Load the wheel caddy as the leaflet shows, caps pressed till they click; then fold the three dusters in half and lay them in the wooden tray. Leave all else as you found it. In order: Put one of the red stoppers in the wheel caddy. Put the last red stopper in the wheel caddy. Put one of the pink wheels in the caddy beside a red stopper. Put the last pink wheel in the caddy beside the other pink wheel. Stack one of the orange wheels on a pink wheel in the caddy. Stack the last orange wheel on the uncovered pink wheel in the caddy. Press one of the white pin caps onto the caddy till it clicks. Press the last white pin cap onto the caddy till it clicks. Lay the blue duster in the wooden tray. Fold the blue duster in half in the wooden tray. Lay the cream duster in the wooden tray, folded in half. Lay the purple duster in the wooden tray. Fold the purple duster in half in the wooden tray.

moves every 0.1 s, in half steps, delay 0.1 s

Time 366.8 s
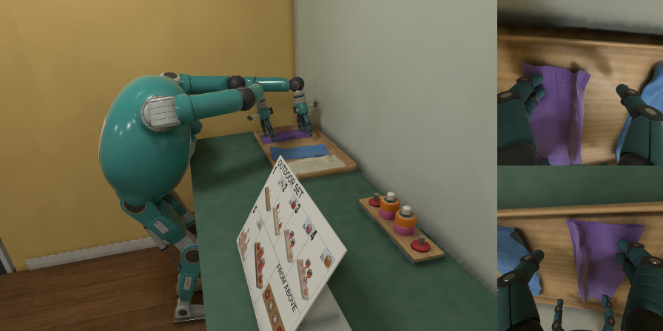C526 R514658657523597490482514597110t500436645i512563647m488563647e488592590 L558660667515598489518486403110t500564646i512437647m488437647e476599688

L500504500
R500502500
hold
hold
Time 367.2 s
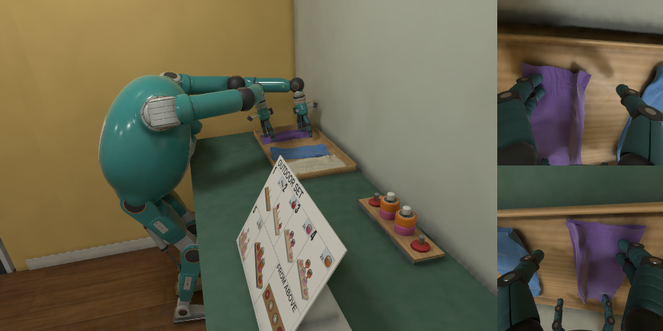C526 R514658657523597490482514597110t500436645i512563647m488563647e488592590 L558661667515598489518486403110t500564646i512437647m488437647e476600688

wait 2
R500502500 L500502500
R499502502
L499502502
R500500503 L500502503
R500500503 L499502504
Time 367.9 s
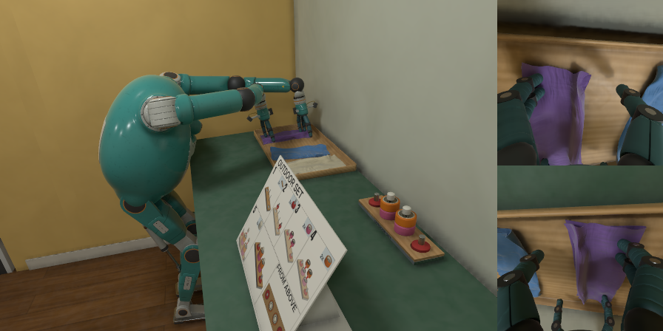C526 R514659657523597490482514597110t500436645i512563647m488563647e488593590 L558661667516598489518486403110t500564646i512437647m488437647e476600688

R499500504
R499500504 L499502504m500499499
R499500504 L501502506
R499500504 L500502507
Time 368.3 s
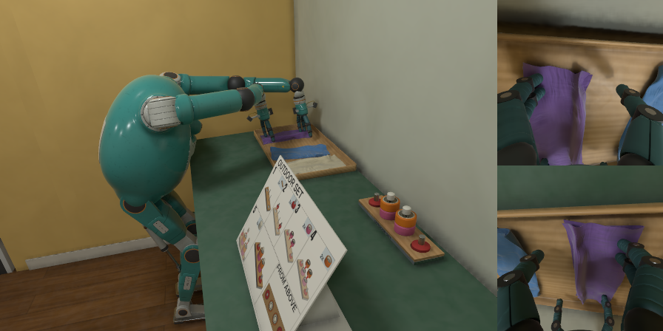C526 R514659658523597490482514597110t500436645i512563647m488563647e487593591 L558661667515598489518486403110t500564646i512437647m488438647e476600688

R500500507 L498500506
R500500507 L498500506
R498500506 L501500506m500498500
R499500504 L501500506
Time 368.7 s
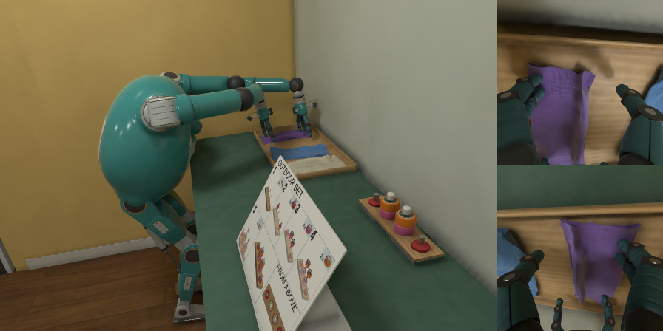C526 R514659659523597490482515597110t500436645i512563647m488563647e486593593 L557661669515598489518486403110t500564646i512437647m488438646e475600689

hold
R500500503 L499500504m500498500
hold
hold
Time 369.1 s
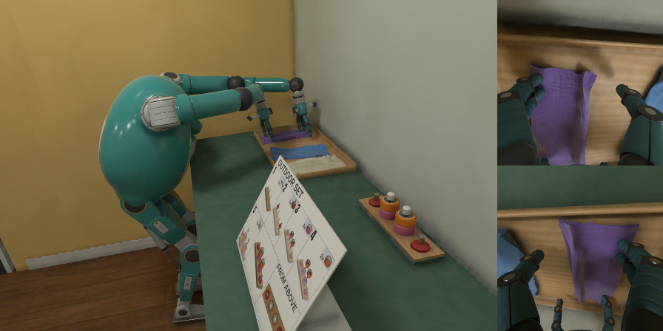C526 R514659660523597490482514597110t500436645i512563647m488563647e486593593 L557661669515598489518486403110t500564646i512437647m488437647e475600689

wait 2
R500502500
L500502503m500498500
R499502502 L499502504m500497499
L498502506m500497499
R499502504 L498502506
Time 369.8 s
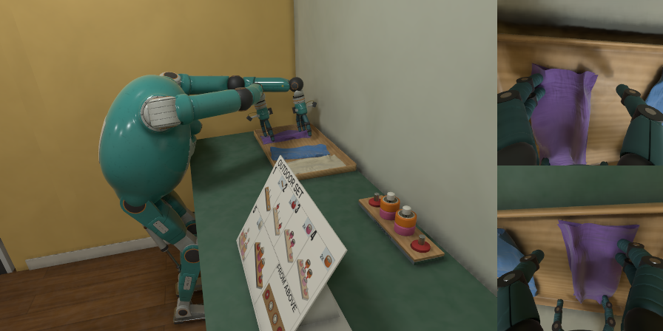C526 R514659660523597490482514597110t500436645i512562647m488563647e486593594 L557661670515598489518486403110t500564646i512437647m488438647e475600689

R499500504i500501500 L499500504
R498500506 L499500504
L499500504
R498500506i500502500 L499500504m500499500
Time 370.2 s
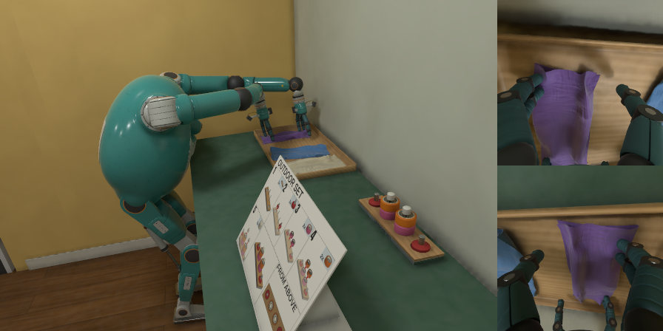C526 R514659661523597490482514597109t500436645i512562647m488563647e485593594 L557661671515598489518487403111t500564646i512437647m488436646e475600690

R500500507i500503499 L500500503
R500502507i500504499 L500500503m500501501
R499502504 L500500503
R499500504 L499500504m500501500
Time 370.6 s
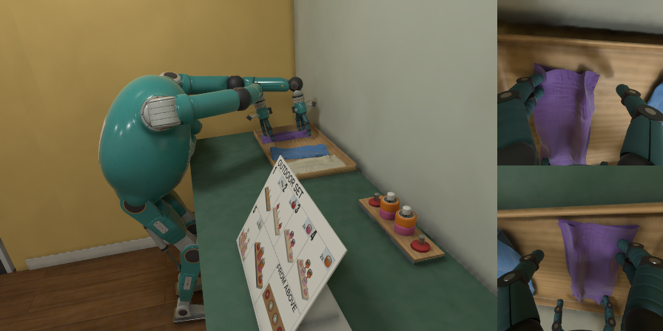C526 R513659662523597490482514597110t500436645i512562647m488563647e484593596 L557661672515598489518486403111t500564646i512437647m488436647e475600691

R499500504
R499500504
hold
hold
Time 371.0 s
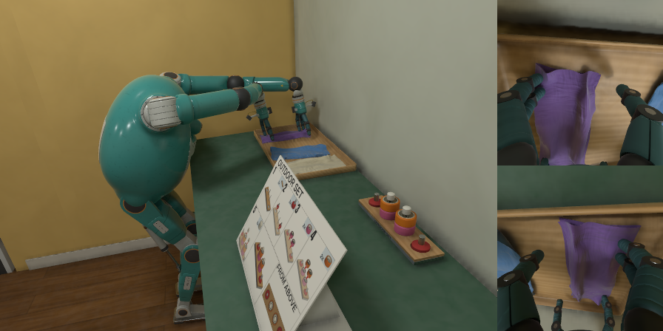C526 R513659663523597490482514597110t500436645i512563646m488563647e483593597 L557661672515598489518486403110t500564646i512437647m488438647e475600691

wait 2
Lm500499500
hold
R500498500i500501500 L500498500
R500490500 L500492500
R500478500i500500501 L500480500
R500466500502500501500i500499500 L500470500501500498500
R498462499i500498500 L500466500502500497500
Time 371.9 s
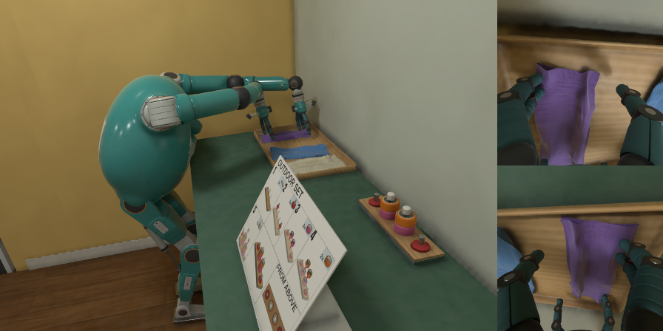C526 R513657663523597490482514597111t500436645i512565646m488563647e484592596 L557659672516598489518486403110t500564646i512437647m488437647e475599692

R495460496503500500500 L498466499504500495500
R492460497 L497466498504500495500
R489460495503500500500 L498466499504500495500
R488464496 L498468499502498497500
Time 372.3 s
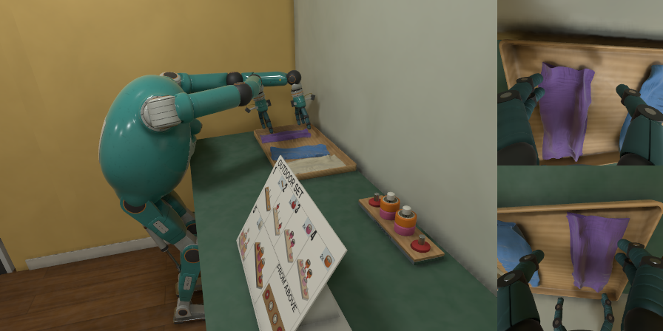C526 R512648663523597492482513597110t500436645i512563647m488563647e486588594 L557652672519598491518488402110t500564646i512437647m488437647e474596695

R488468496502500501500 L497472498502498497500
R488476496e504480491 L498478496502500497500
R491484496502500501500 L498484499
R496490499 L500490500
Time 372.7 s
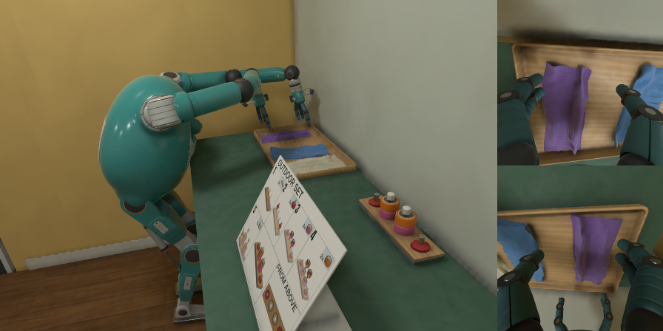C526 R510641662522597493482511598110t500436645i512563647m488563647e487584592 L556646672522597494518489402110t500564646i512437647m488437647e473593697

hold
R500500500
hold
hold
R499490492t500499500i500502500m500502499 L496490499501500498500t500501500i500498500m500499500
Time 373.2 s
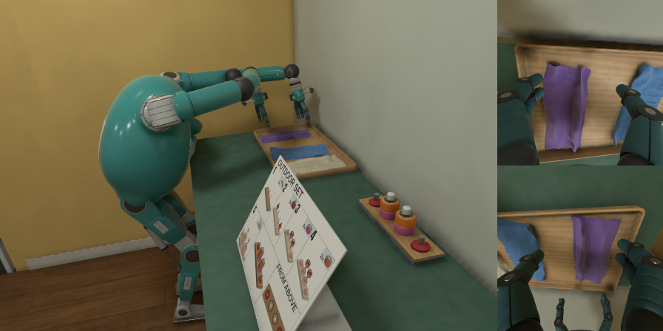C526 R509640662522597494481511598110t500436645i512563647m488563647e488583591 L556645672522597494518489402110t500564646i512437647m488437647e473592697

R497478480501498498500t500496500i500505500m500505499 L490480503t500504500i500496500m500496500
R493464468504498498500 L485466504503500500500
R492456457t500497500 L478456504503500500500t500503500i500496500m500496500
R492452453503500500500t500496500i500504500m500504500 L475452504504500498500t500503500i500496500m500496500
